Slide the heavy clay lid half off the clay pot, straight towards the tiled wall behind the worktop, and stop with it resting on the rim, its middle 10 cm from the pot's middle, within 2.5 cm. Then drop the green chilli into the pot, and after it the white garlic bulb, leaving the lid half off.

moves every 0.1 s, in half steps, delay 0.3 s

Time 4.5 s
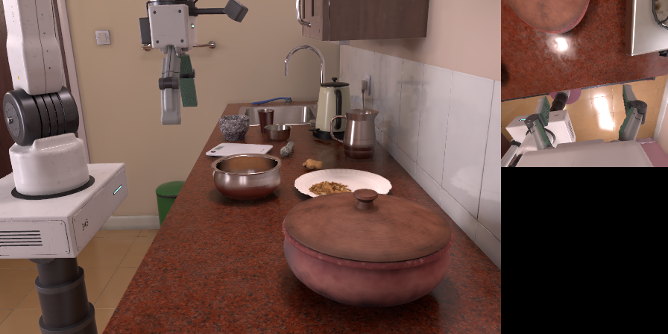C518 R471533417500600500495500400126e383436502

hold
B500497500
B500489500
B500478500
B500467500
B500458500
B500450500
B500443500
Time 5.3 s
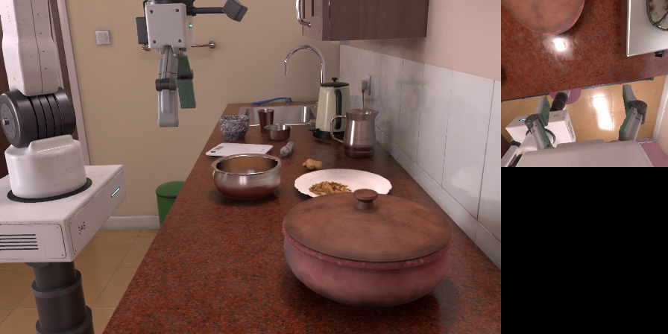C518 R470533408500600499495499400126e382436493

B500438500
B500435500
B500434500
B500434500
B500437499
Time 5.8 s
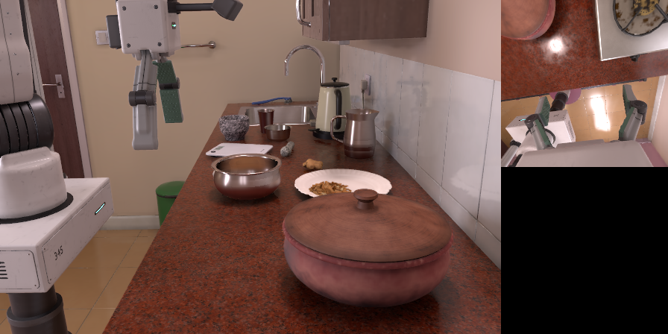C518 R469533377500600500495500400126e381436462

B500441499
B500447500
B500455500
B500464500
B500473500
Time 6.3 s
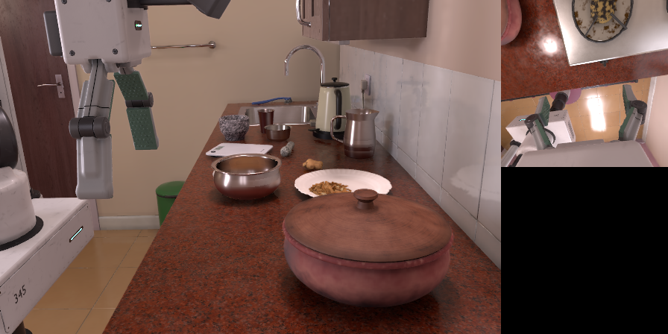C518 R467533343500600500495500400126e380436428

B500484500
B500494500
hold
hold
hold
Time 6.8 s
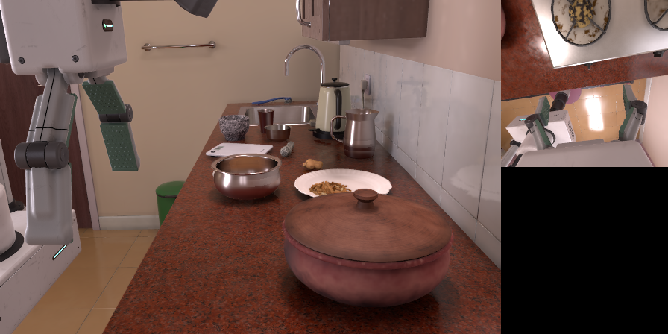C518 R467533330500600500495500400126e379436415

hold
R501500504
R512502517
R528506535
R548510561
R564512583500502500492
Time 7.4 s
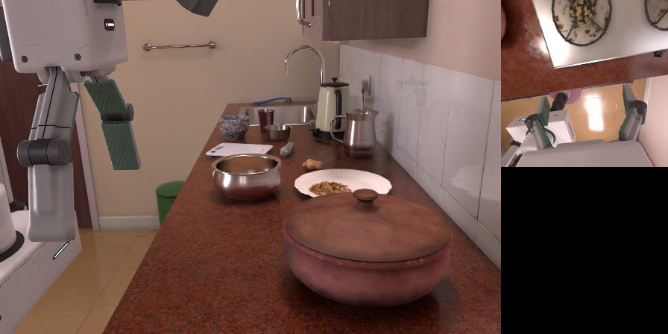C518 R467533331500600500495500400126e379436416

R577514600500504500500
R582516608500504500487
R585516611502504499500
R586516613502504499488
R588516613502506499500
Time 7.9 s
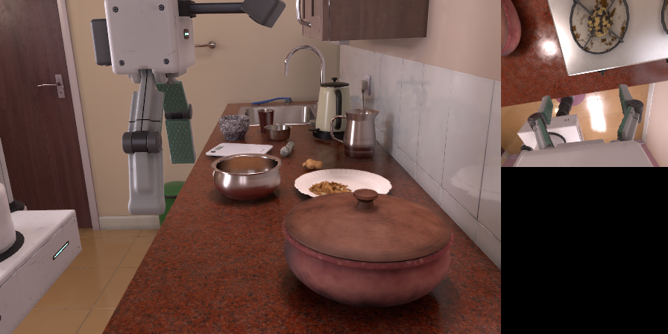C518 R482536350499600499493499400112e381436417

R588516613502506499488
R588516613502506499500
R588516613502506499489
R588518613
R588518613501504497488
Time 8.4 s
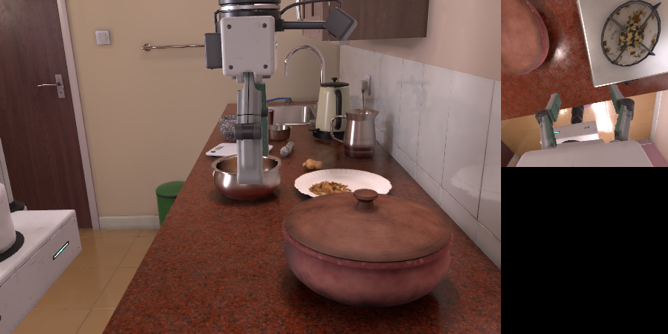C518 R501540376499600499489499401091e389438418

R588520613501504497500
R586524613501506497490
R585530611502506499500
R585536610
R583544606502504499500
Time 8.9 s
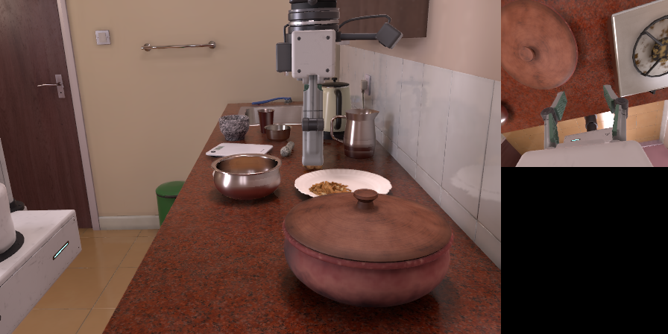C518 R521544401500600499485499401067e403441420

R580554603
R569566590
R557574575
R538572550
R521560529
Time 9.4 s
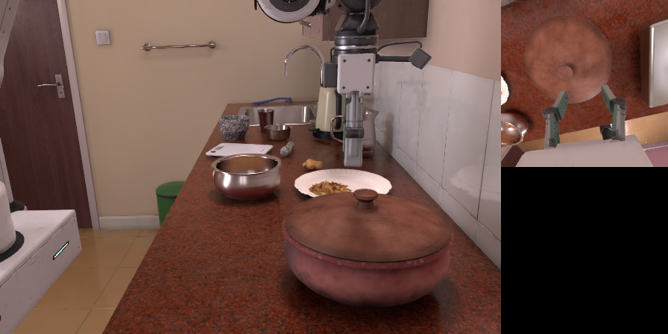C518 R540555425500600499482499402066e422449425

R508542510
R503526503
hold
hold
hold
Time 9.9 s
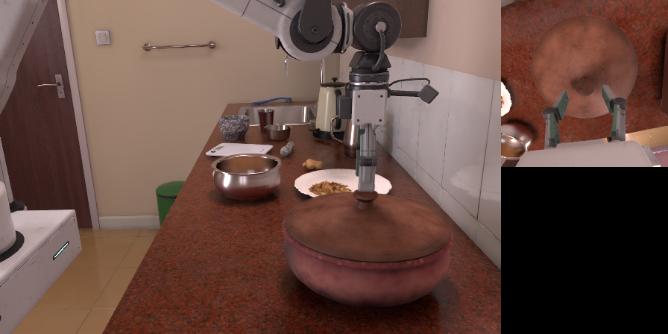C518 R545567432500600500483500402066e431454428

R501514497500500500497
R503530497500500500495
R503540497
R501536497
R499526498
R500518500
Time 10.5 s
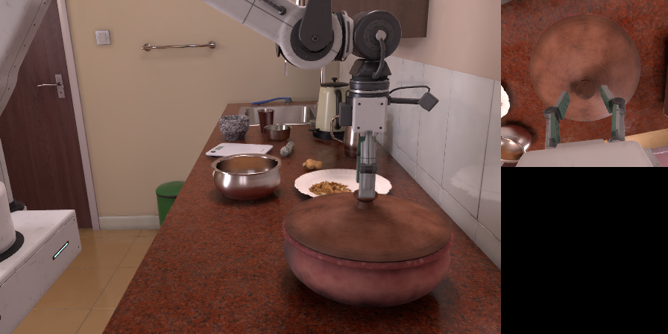C518 R545571432500600500483500402061e433456428

hold
hold
hold
R500500500500500500460
R500500500500500500460
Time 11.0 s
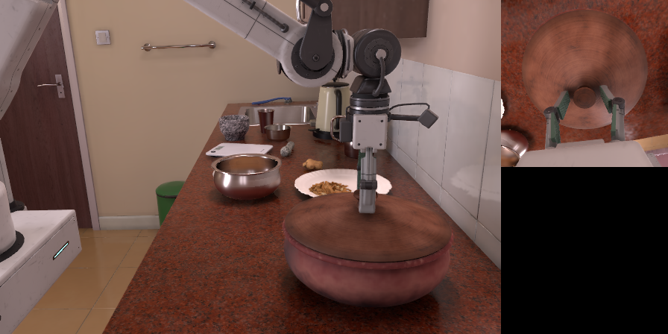C518 R546576432500600500483500402061e435457428

R500500500500500500460
R499500498500500500460
R500500500500500500460
hold
R500500500
hold
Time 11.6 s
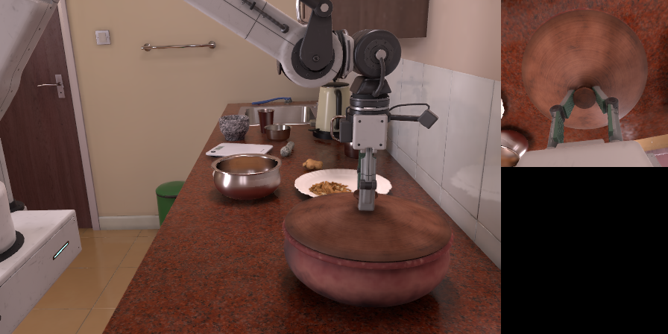C518 R545576432500600500483500402034e435457428

R508500499500498500500
R523500498501494502500
R540500498501486502500
R550500497501478504500
R554500497501474504500
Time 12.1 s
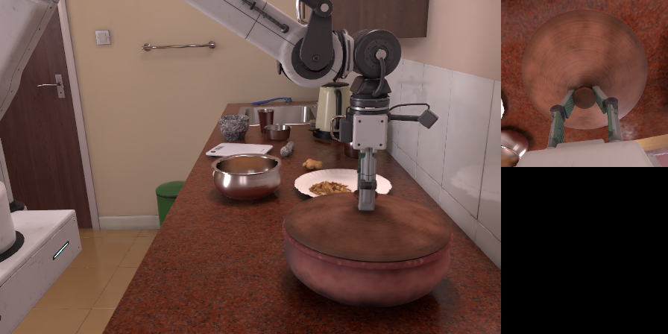C518 R546576432500600500483500401033e436458428

R556500496501470504500
R554502497501474504500
R551502499501482502500
R540502498501490502500
R529502498
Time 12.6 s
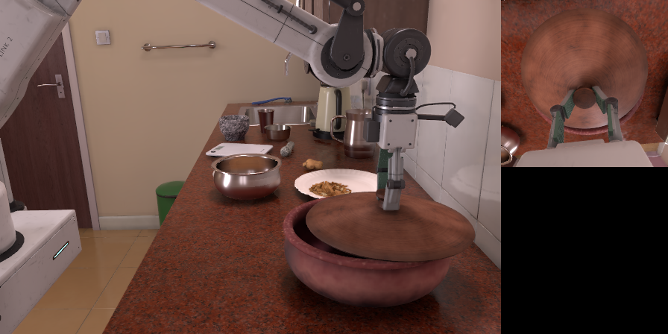C518 R558576431497600500502500400033e445466428

R516500498
hold
hold
hold
hold
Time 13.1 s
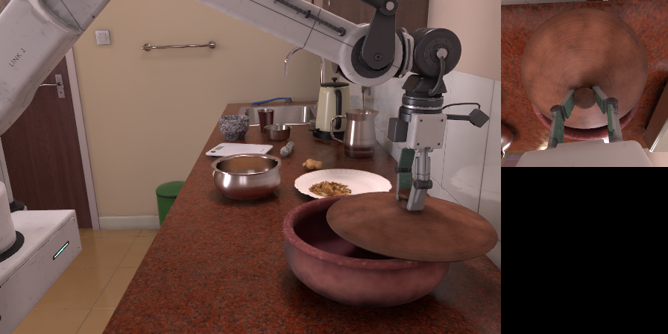C518 R565576430495600500508501400033e450470428

R500500500499500498525
hold
hold
hold
R500498500
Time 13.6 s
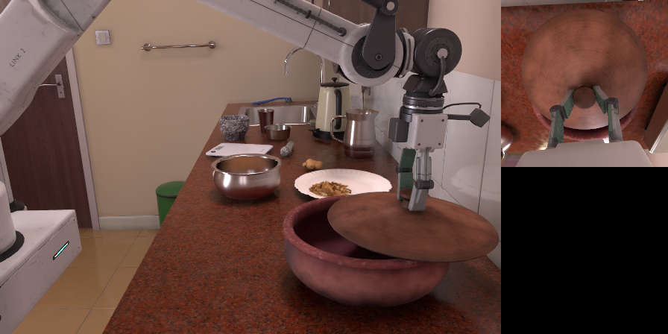C518 R565576430496600500508500400046e450470428

R496482501
R492462503
R484440508
R474428522
R459436557
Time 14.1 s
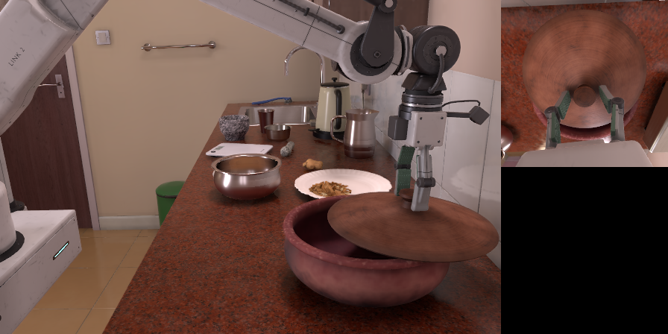C518 R564573431496600500508500400058e448469428

R446454596
R439480624
R438496633500498500496
R438508633
R439512635502498499494
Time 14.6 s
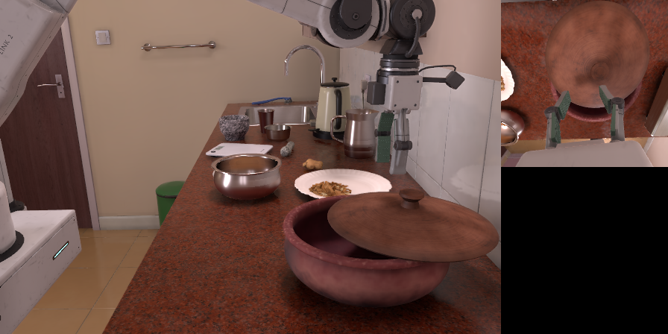C518 R555561446496600500508500400058e438460433

R439514637
R439514637502498499497
R439516635
R439516635500498500497
R439514635
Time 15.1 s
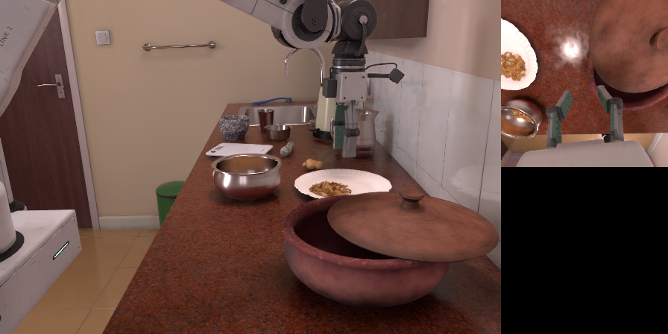C518 R541564477497600500510500400048e430456444

R439514637502498499497
R439514637502498499500
R441516636502498499497
R441516636
R439516635502498499497
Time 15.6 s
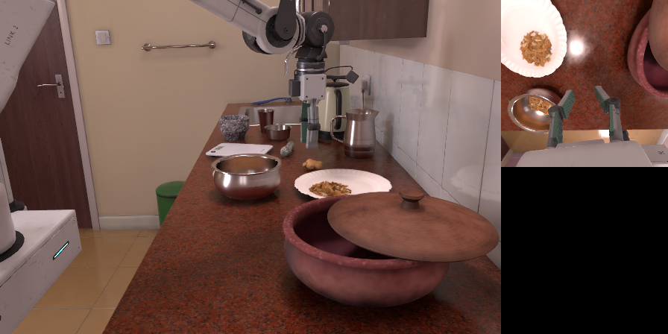C518 R527567508498600500511500401042e426456455

R439514635
R439514635500498500497
R441514636500498500500
R439516635502498499497
R439518635502498499500
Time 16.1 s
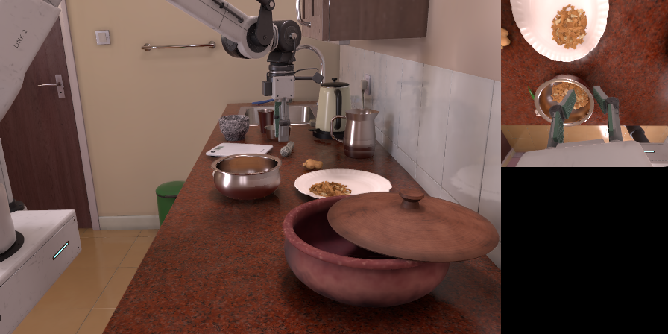C518 R513571539499600500512500401033e423459468

R441522635502498499500
R442534632
R444548627502498499500
R448572615
R457594597502500499497
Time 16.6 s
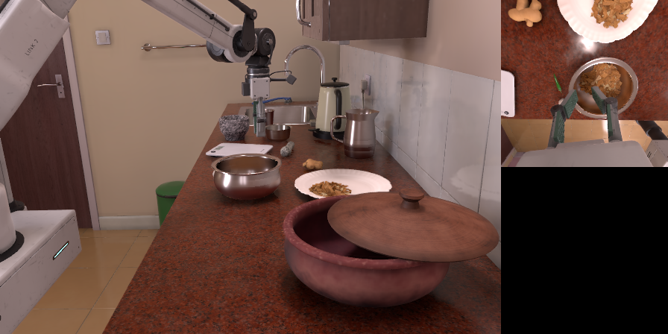C518 R500576570499600500514500401030e421467483

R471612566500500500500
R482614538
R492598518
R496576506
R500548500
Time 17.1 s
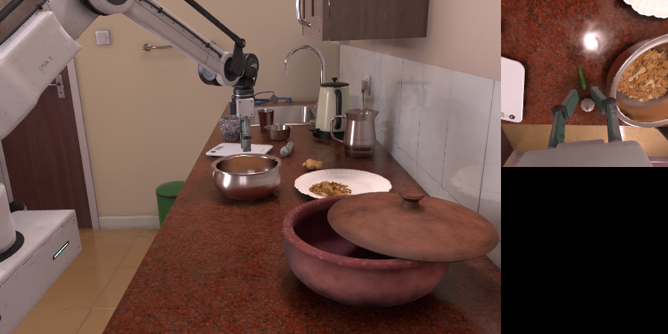C518 R491597589500600499515499401027e423482498

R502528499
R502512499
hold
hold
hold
